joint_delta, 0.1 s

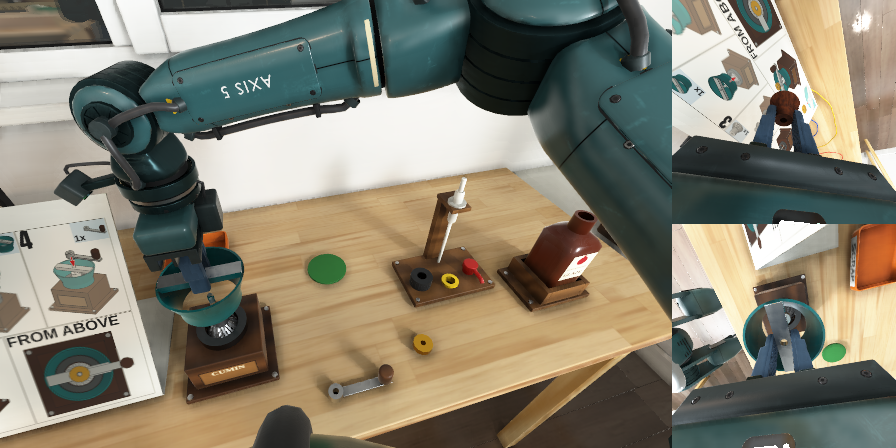R joints 115 -8 -106 80 -61 76 -16, 391 122 193, 0 0 -100, 99 13 0, 20. L joints 118 91 -94 125 -91 110 -92, 327 432 251, 13 21 -97, -84 54 0, 23. Torso joints 384. Base. Head -8 41. Camera 113 -11 500, 75 -10 -66, -14 -99 0

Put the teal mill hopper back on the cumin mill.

R483496485507486480511480 L500500500500500500500477 B500500500
